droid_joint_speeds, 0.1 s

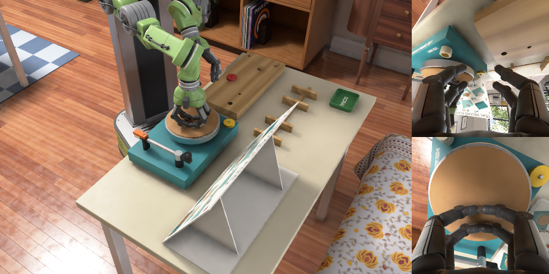R joints -2 34 42 25 136 125 92, 653 -174 87, 0 0 -100, 69 72 0, 2, tips 18 -9 130, 18 9 130, -18 6 129, -18 -6 129. L joints -40 -11 41 94 123 107 85, 524 -43 126, 67 -4 -75, 7 100 0, 50, tips 18 33 147, 18 -33 147, -18 -33 147, -18 33 147. Torso joints 621. Base. Camera 1499 -617 936, -62 37 -69, 52 86 -1

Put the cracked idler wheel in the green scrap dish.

[0.00, 0.00, 0.06, -0.01, -0.04, 0.06, -0.04, 1.00, 0.000, 0.000, 0.000, 0.000, 0.000, 0.000, 0.000, 0.000, 0.000, 0.000, 0.000, 0.000, 0.00, 0.00, 0.00, 0.00, 0.00, 0.00, 0.00, 0.61, 0.000, 0.000, 0.000, 0.000, 0.000, 0.000, 0.000, 0.000, 0.000, 0.000, 0.000, 0.000, 0.000, 0.000, 0.000, 0.00]
